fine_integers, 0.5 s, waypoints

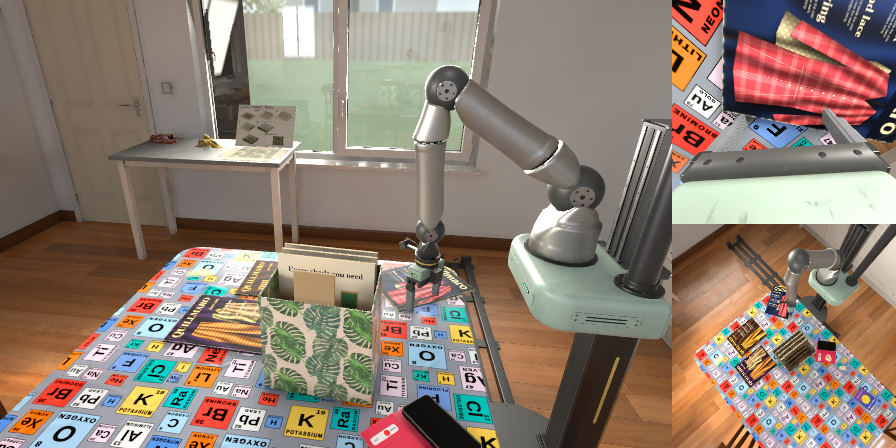R 353 -46 17, -1 -2 -100, -64 -77 2, 110. Base. Camera 462 968 691, 13 -90 -40, -99 -15 0
35333,-4554,1657,29327,-10548,-14,10962,0,0,0

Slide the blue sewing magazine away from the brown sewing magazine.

33445,-4177,1375,28953,-11980,-86,10941,-2,21,0
